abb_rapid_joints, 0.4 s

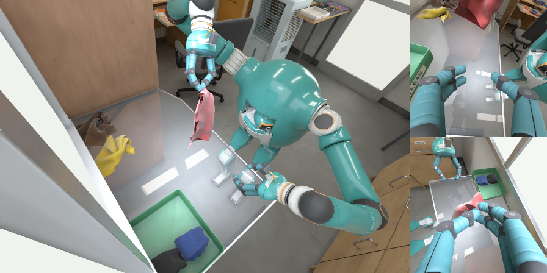R joints 151 81 -74 109 119 -73 86, 462 -89 1214, 41 51 -75, 90 -37 25, 0, tips 0 -5 144, 12 6 146, -12 -1 145. L joints 72 72 -17 105 -53 83 -123, 458 150 1012, -13 -79 -60, -98 1 20, 44, tips 0 31 146, 12 -30 146, -12 -30 146. Torso joints 378. Base. Camera 814 228 1574, -50 -38 -78, -71 69 12
T_ROB_R: MoveAbsJ [150.7,81.3,-74.2,108.6,119.2,-73.3,86.3], vmax, fine, tool0;
T_ROB_R: g_MoveTo 0.0;
T_ROB_R: Set_thumb [0.0,-4.9,144.2];
T_ROB_R: Set_index [11.5,6.4,146.1];
T_ROB_R: Set_middle [-11.5,-0.8,144.6];
T_ROB_L: MoveAbsJ [71.8,71.5,-16.7,105.0,-53.3,83.4,-123.0], vmax, fine, tool0;
T_ROB_L: g_MoveTo 44.1;
T_ROB_L: Set_thumb [0.0,31.1,145.5];
T_ROB_L: Set_index [11.5,-30.1,146.5];
T_ROB_L: Set_middle [-11.5,-30.0,146.4];
Set_torso [377.7];
Set_base [0.0,0.0,0.0];

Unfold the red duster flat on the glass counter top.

T_ROB_R: MoveAbsJ [147.8,82.7,-71.0,107.5,121.3,-74.2,69.4], vmax, fine, tool0;
T_ROB_R: Set_thumb [0.0,14.7,132.9];
T_ROB_R: Set_index [11.5,-10.4,137.7];
T_ROB_R: Set_middle [-11.5,-12.9,137.4];
T_ROB_L: MoveAbsJ [67.2,69.3,-13.2,106.1,-52.0,78.5,-126.5], vmax, fine, tool0;
T_ROB_L: g_MoveTo 44.4;
T_ROB_L: Set_thumb [0.0,30.7,145.5];
T_ROB_L: Set_index [11.5,-30.4,146.4];
T_ROB_L: Set_middle [-11.5,-30.2,146.4];
